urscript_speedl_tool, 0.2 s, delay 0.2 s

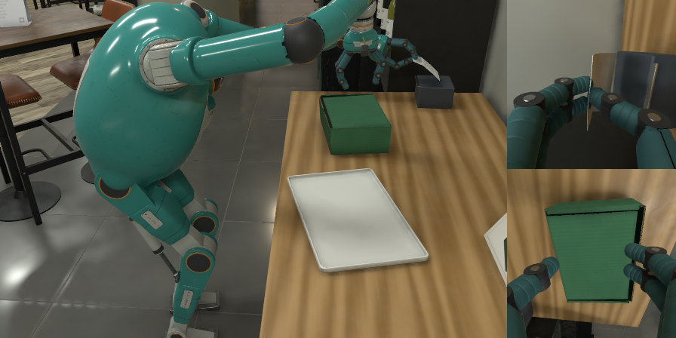R 272 498 1317, 7 99 9, -100 7 0, 65, tips 0 -42 145, 12 41 146, -12 41 146. L 505 546 1639, 93 22 -30, -22 97 4, 0, tips 0 5 142, 12 -6 145, -12 -7 145. Base. Camera 1487, -2 50 86, 100 3 0

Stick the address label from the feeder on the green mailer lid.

speedl(in_tool([0.000, 0.000, 0.000, 0.00, 0.00, 0.00]), a=5) # right
rq_move(122) # right
set_thumb([0.000, 0.000, 0.000]) # right
set_index([0.000, 0.000, 0.000]) # right
set_middle([0.000, 0.000, 0.000]) # right
speedl(in_tool([-0.001, -0.001, -0.001, 0.00, 0.00, 0.00]), a=5) # left
rq_move(255) # left
set_thumb([0.000, 0.000, 0.000]) # left
set_index([0.000, 0.000, 0.000]) # left
set_middle([0.000, 0.000, 0.000]) # left
set_base([0.000, 0.000, 0.00])
